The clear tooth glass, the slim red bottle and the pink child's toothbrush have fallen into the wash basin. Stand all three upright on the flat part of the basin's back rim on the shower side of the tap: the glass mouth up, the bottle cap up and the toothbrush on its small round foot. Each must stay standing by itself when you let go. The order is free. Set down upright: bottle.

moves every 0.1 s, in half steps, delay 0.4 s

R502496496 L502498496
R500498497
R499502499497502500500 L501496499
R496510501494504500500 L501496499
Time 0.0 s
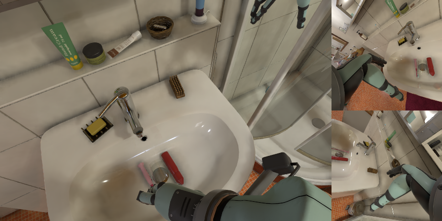C558 R556570350500600500406500533081t513490603i518589604m503590605e633572354 L495584256500600500594500467080t513510603i518411604m503410605e518522175

R490522504492506500500e496514504
R484534507487508498500e491516505
R479544509483508497500e490522507
R474554508480510497500e490524507
R470564506479512498500e490528507
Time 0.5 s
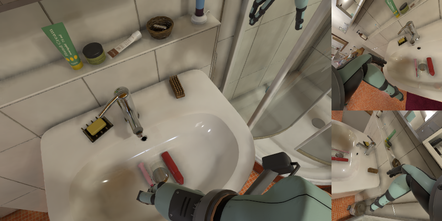C558 R555571350500600497406501535081t513490603i518589604m503590605e634573354 L495584256500600500594500467080t513510603i518411604m503410605e518522175

R464572506477514497500e484536510
R460582505477512497500e477542511
R455592502479510498500e473552509 Le497504503
R448600495480506500500e464564509
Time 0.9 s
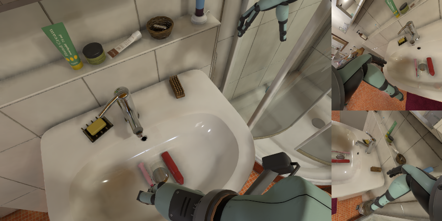C558 R550582352502599485409508540081t513490603i518589604m503590605e632577355 L495584257500600500594500467080t513510603i518411604m503410605e518522175

R440604483483500500500e455568507
R429606466489494500500e440570504
R421602446496486501500
R411598424501478501500
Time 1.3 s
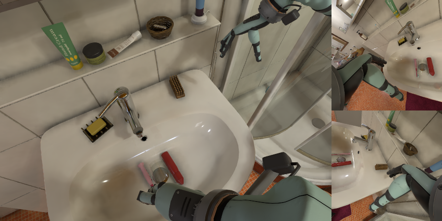C558 R541601353503595468413518546081t513490603i518589604m503590605e627586357 L495584256500600500594500467080t513510603i518411604m503410605e518522175

R406588405508468506500e397560488
R402572386517458509500e389544482
R404556373524452510500e380532473
R411540366529448513500e378518465
